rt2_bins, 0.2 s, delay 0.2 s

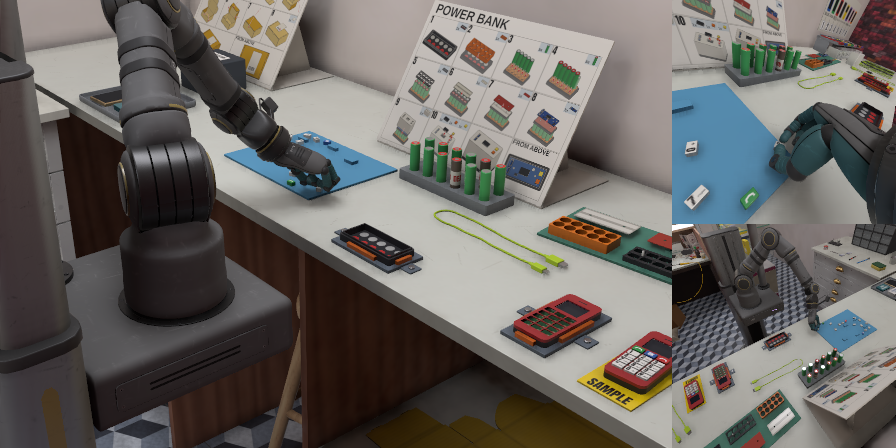R 473 223 12, 44 20 -87, 41 -91 0, 0, tips 15 29 90, 15 47 92, 5 37 58. Base. Camera -417 -909 640, 57 70 -44, 77 -63 0

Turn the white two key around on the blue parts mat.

0 127 121 141 129 129 132 253 128 128 128 128 128 128 128 128 128 128 128 128
